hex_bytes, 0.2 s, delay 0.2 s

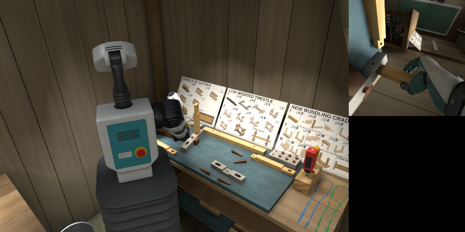R -229 805 1495, -74 47 47, -55 -3 -83, 26, tips 15 26 124, 24 66 125, 7 66 125, -10 43 56, -22 42 50. Base. Camera 960, -3 47 88, 100 7 0

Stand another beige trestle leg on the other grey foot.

83880381E800800800E27800800800800800800800800800800800800800800800800800800
